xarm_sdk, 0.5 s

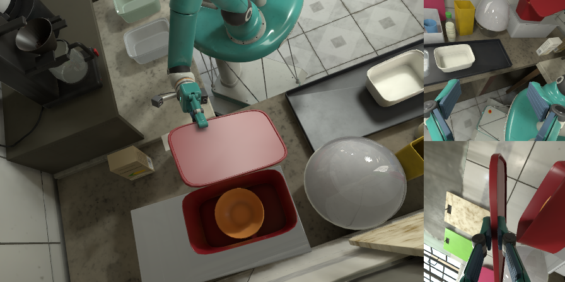R 196 -670 385, 73 -63 27, -6 -45 -89, 7. L 415 75 438, 18 -82 -55, -90 -36 25, 96. Camera 456 -855 1068, -29 21 -93, 88 44 -18
right.set_servo_cartesian([195.9, -669.8, 385.1, -73.3, -21.6, -137.1])
right.set_gripper_position(61)
left.set_servo_cartesian([414.6, 75.2, 438.5, 155.8, -53.2, -48.4])
left.set_gripper_position(850)

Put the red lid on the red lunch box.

right.set_servo_cartesian([246.4, -759.6, 339.1, -83.5, -2.3, -141.3])
right.set_gripper_position(1)
left.set_servo_cartesian([414.6, 74.9, 438.4, 155.8, -53.1, -48.5])
